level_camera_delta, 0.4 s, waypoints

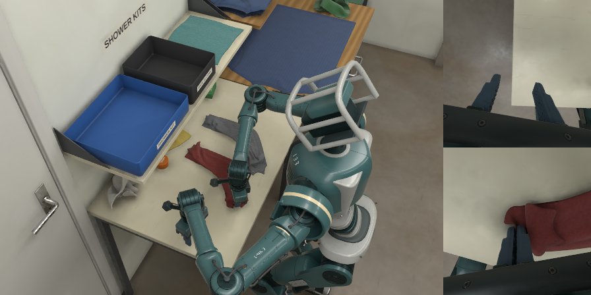R 46 1460 985, 0 100 3, -21 -3 98, 3. L -104 1357 786, 1 100 0, 57 -1 82, 52. Base. Camera 2255, -1 76 65, 100 1 0

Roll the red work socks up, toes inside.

R500497501496500499502 L500500500 B500500500
